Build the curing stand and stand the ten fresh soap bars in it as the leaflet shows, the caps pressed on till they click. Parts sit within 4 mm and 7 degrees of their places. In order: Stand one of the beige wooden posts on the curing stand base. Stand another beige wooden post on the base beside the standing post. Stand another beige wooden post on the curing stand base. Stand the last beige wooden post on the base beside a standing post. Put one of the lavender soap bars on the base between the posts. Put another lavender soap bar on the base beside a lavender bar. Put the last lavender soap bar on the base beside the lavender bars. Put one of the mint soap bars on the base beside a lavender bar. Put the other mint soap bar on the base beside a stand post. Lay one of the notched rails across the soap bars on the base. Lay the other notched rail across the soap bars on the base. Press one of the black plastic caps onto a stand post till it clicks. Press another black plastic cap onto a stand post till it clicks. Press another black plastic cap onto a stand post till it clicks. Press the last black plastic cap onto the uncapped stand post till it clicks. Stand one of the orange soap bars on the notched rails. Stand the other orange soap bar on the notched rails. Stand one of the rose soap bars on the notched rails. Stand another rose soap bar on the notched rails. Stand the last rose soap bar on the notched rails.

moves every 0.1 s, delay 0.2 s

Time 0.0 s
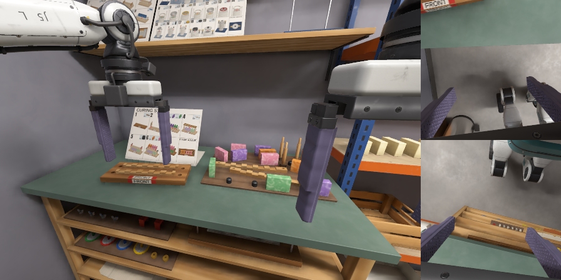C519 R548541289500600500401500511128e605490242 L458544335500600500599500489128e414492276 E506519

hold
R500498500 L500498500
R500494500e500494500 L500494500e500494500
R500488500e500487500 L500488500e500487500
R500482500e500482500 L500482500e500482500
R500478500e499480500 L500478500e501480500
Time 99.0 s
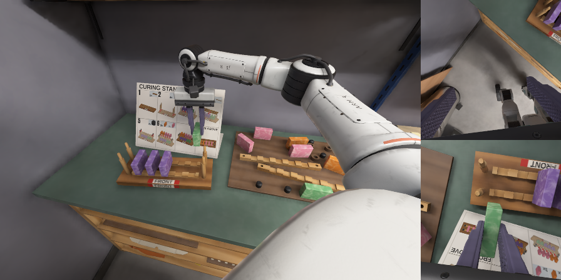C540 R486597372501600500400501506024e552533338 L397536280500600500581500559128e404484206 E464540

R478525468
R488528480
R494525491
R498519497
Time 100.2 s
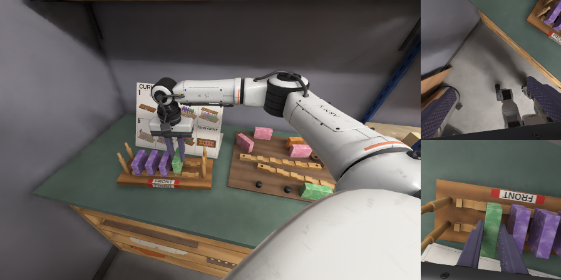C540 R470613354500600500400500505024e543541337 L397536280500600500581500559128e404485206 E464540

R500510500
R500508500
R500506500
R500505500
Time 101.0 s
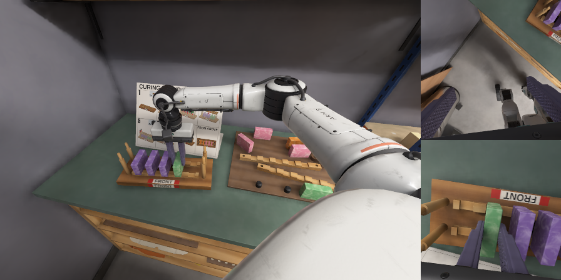C540 R470618354500600500400500505024e543543337 L397536280500600500581500559128e404485206 E464540

hold
hold
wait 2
R500497500
R500487500
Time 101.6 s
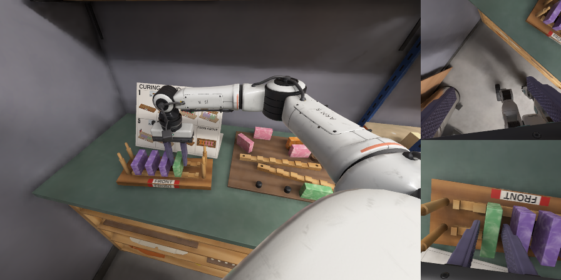C540 R470618354500600500400500505039e543543337 L397536280500600500581500559128e404485206 E464540

R501475500
R504463499500502500500
R510456498500505500510
R523460495500509500500
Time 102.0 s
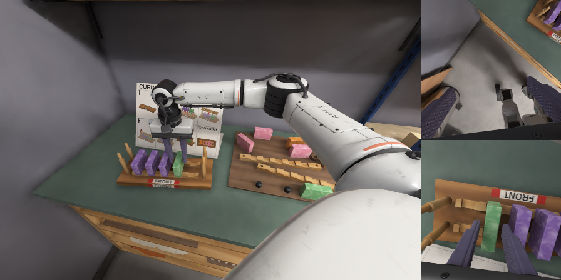C540 R470613354500600500400500505039e544541337 L397536280500600500581500559128e404485206 E464540

R535470492499514500500
R542483491499517500500
R544493490499518500500
R544500490499518499500e544498493
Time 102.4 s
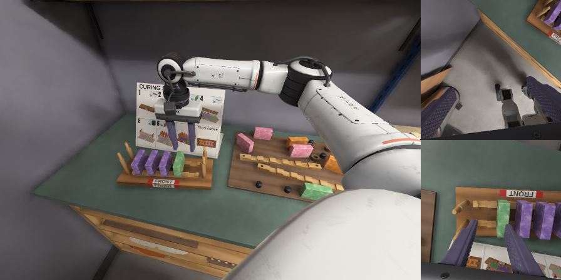C540 R480596352499600501402499519049e554534338 L397536280500600500581500559128e404485206 E464540

R544504490499518499500
R544507490499518499500
R544508490500518500500
R544509490500518500500
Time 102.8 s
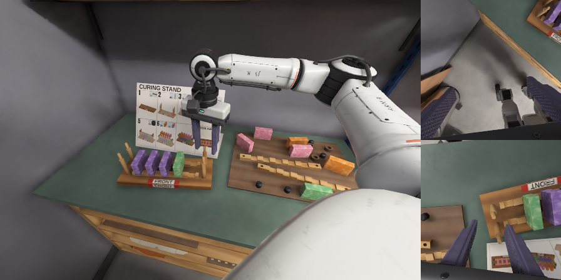C540 R499595348499600500411499545049e574533335 L397536280500600500581500559128e404485206 E464540

R544510490499518499500
R544510490499518499500
R544510490499518499500
R544510490499517500500
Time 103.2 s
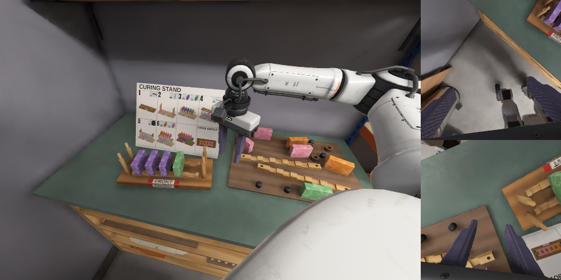C540 R519599343499600501427499568049e593536327 L397536280500600500581500559128e404485206 E464540

R543510490499517500500
R543509490500518499500
R543509490500518499500
R544509490499518499500
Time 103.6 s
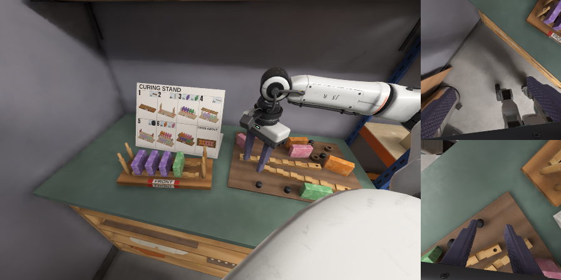C540 R539603339499600500448499585049e610539313 L397536280500600500581500559128e404485206 E464540

R544510491499518499500e524507457
R544510491500518500500
R543509490500517500500
R544509489500517499500
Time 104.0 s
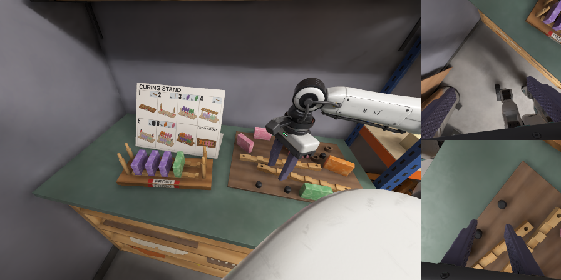C540 R558607335500600500474500597049e622541295 L397536280500600500581500559128e404485206 E464540

R543509490500518499500
R541509491500517499500e507502462
R537508492500515500500e503505468
R528506494500512500500
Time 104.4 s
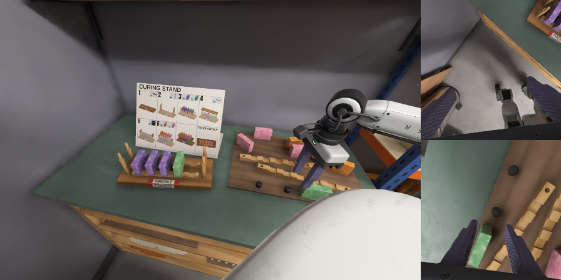C540 R577611330500600500501500600049e629542275 L397536280500600500581500559128e404485206 E464540

R520505496500508499500
R511503498499504499500
hold
hold
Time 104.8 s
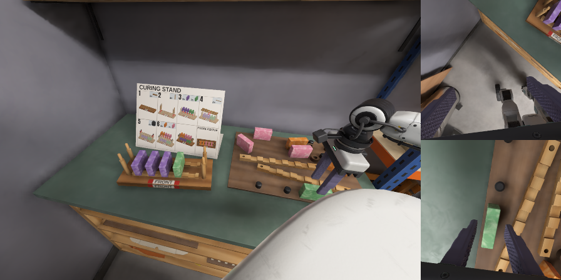C540 R591615328500600501520500598049e630544264 L397537280500600500581500559128e404485206 E464540

R500505500
R500512499
R500518500
R500520500
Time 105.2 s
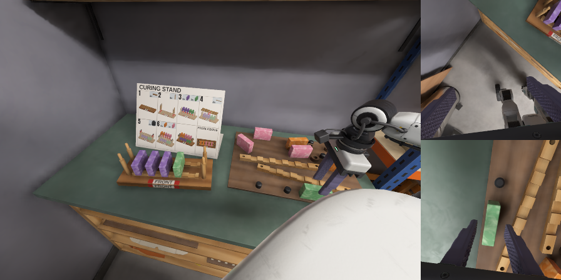C540 R591616327500600500521500598049e630544264 L397537280500600500581500559128e404485206 E464540

R500516500
R500510500e500505500
R500505500e501504497
hold
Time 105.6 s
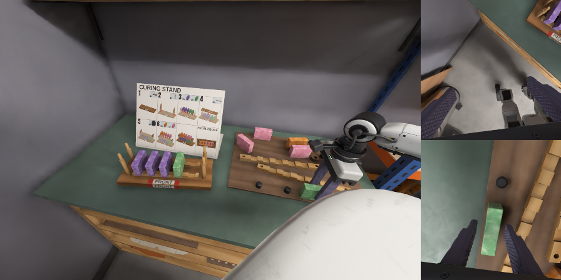C540 R591624327500600500520500598049e630543265 L397537280500600500581500559128e404485206 E464540

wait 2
R500500500500500500460
R500500500500500500460
R500500500500500500460
hold
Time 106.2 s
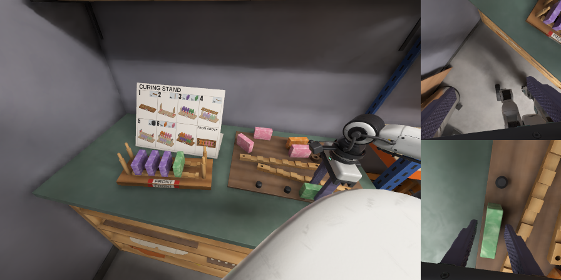C540 R591625327500600500521500598049e630544264 L397536280500600500581500559128e404485206 E464540

R500500500500500500468
hold
R500498500
R498488500500501500500
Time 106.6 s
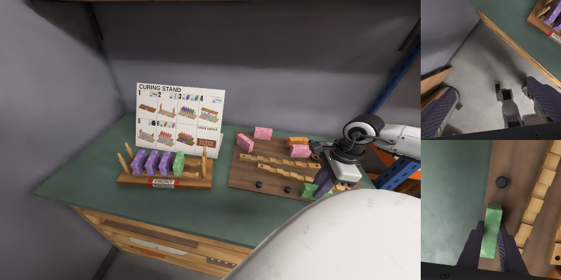C540 R591625327500600500521500598024e630544264 L397536280500600500581500559128e404485206 E464540

R493477502500503500500
R478474506500508500500
R462476509500514500500e496502533
R454480511500517500500e492502544
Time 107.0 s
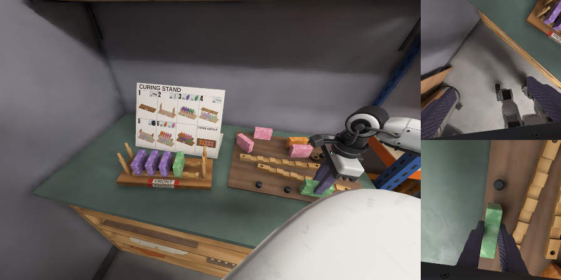C540 R589618328500600500525500597024e630543265 L397536280500600500581500559128e404485206 E464540

R452483512500518500500e490500547
R451485512500518500500
R451485512500518501500
R451484512500519501500
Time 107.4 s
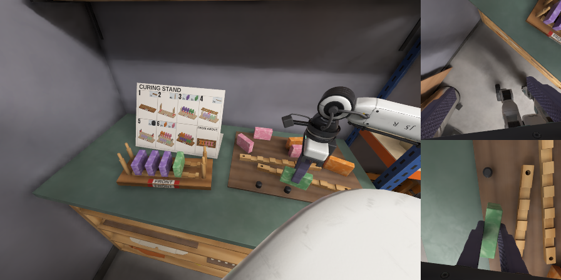C540 R569610333501600500549500587024e627544282 L397537280500600500581500559128e404485206 E464540

R451484512500519501500
R452485512500518500500
R452485512501518500500
R451484512501519501500
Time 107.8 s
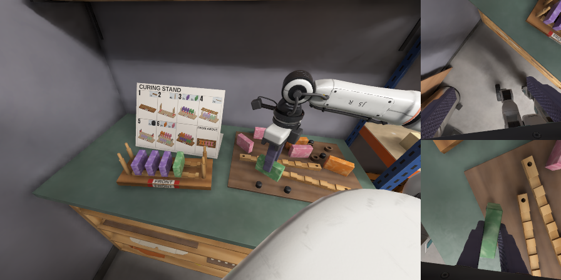C540 R547603338500600499571500570024e617540305 L397537280500600500581500559128e404485206 E464540

R451484511500519501500
R452485512500518501500
R452485512501518500500e456488527
R451484512501518500500e455486523
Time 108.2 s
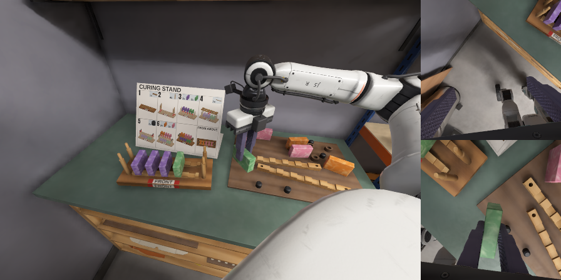C540 R525596343500600499588500548024e599537322 L397537280500600500581500559128e404485206 E464540

R451484512501518501500e454488519
R452485512500518501500e455490515
R453489512500518501500e455489511
R455502511501517501500e458494508
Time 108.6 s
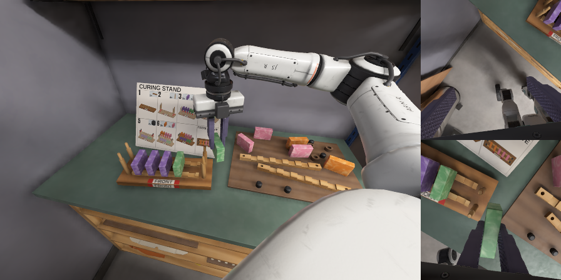C540 R503589348501600500598500521024e579531333 L397536280500600500581500559128e404485206 E464540

R460517510501515500500e462504506
R474535507501510500500e476512504
R489546504501505501500
R498544501
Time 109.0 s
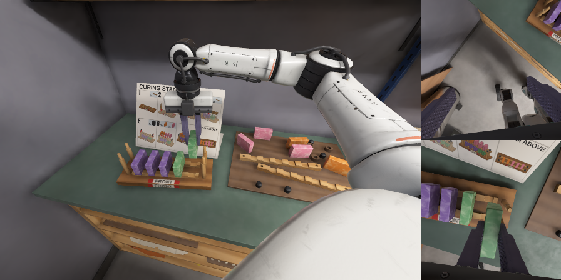C540 R485592353501600499600499497024e559529337 L397536280500600500581500559128e404484206 E464540

R501535500
R501525500
R501517500
R500508500
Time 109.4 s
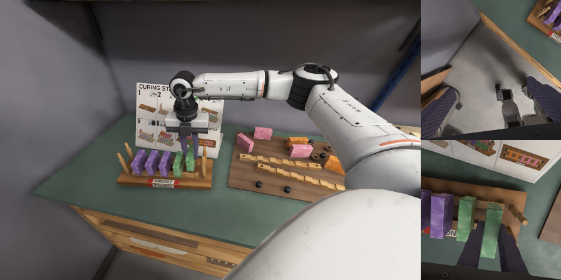C540 R483610353500600500600500494024e556537338 L397536280500600500581500559128e404485206 E464540

R500502500
hold
hold
R502505500
R502509501
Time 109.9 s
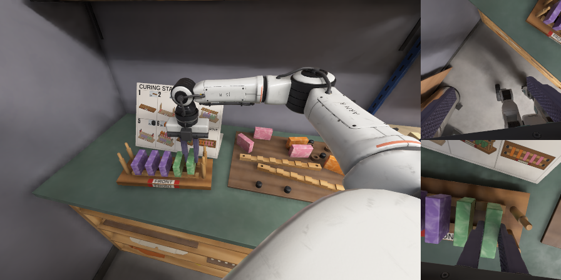C540 R483613353500600500600500495024e557539338 L397536280500600500581500559128e404485206 E464540

R501509501
R500508501
R500507500
R500505500
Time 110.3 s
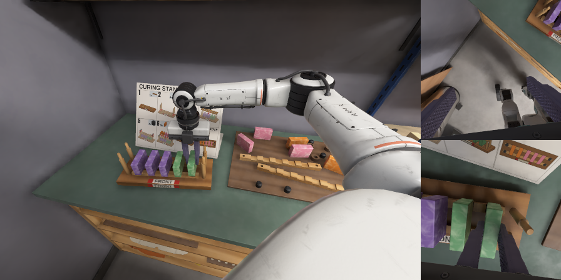C540 R484617353500600500600500495024e557540338 L397536280500600500581500559128e404485206 E464540

hold
hold
R500501500500500499515
hold
hold
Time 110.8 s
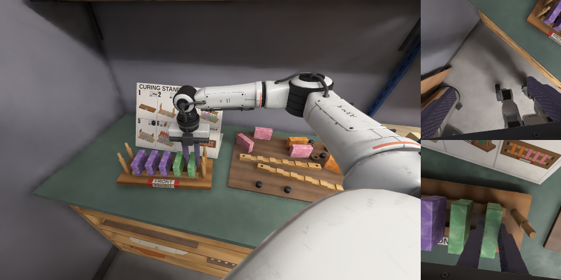C540 R484618354500600500600500495024e557541338 L397536280500600500581500559128e404485206 E464540

hold
R500498500
R500489500
R501477500
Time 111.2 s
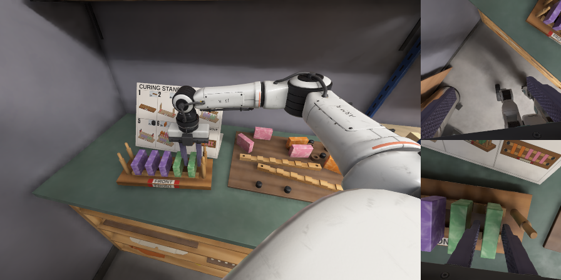C540 R484619354501600500600499495039e556541338 L397536280500600500581500559128e404485206 E464540

R502464499
R505456499500498500509
R514455499499495500500
R524459499499492500500
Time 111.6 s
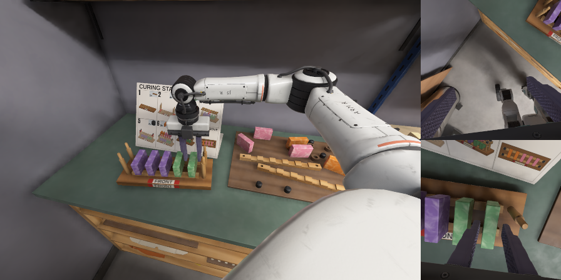C540 R484609353500600500600500495039e557537338 L397536280500600500581500559128e404485206 E464540

R536471497500488500500
R544484496500484500500
R548495496500483499500
R550503497499483499500
